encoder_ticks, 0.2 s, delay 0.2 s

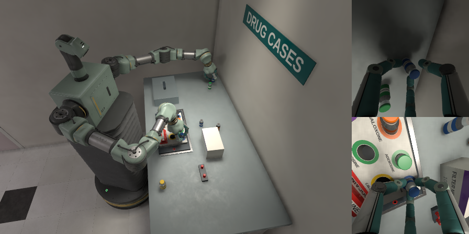R joints 81 15 -87 101 -145 101 -104, 518 19 51, 27 12 -96, 90 -39 20, 20, tips 0 -18 146, 17 9 145, -15 8 146. L joints 76 53 -73 44 -133 79 35, 626 625 42, 32 23 -92, 35 87 34, 41, tips 0 28 147, 25 -14 147, -25 -14 147. Torso joints 354. Base. Camera 689 -615 947, -20 64 -74, 97 25 -4
2970,2223,1058,3196,400,3199,869,20,0,-18,146,17,9,145,-15,8,146,2916,2649,1215,2545,532,2952,2452,41,0,28,147,25,-14,147,-25,-14,147,354,0,0,2048

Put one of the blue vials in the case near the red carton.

2971,2224,1058,3197,401,3200,869,28,0,-22,146,21,12,146,-19,11,146,2915,2647,1216,2541,533,2950,2451,23,0,18,147,16,-9,147,-18,-10,147,354,0,0,2048
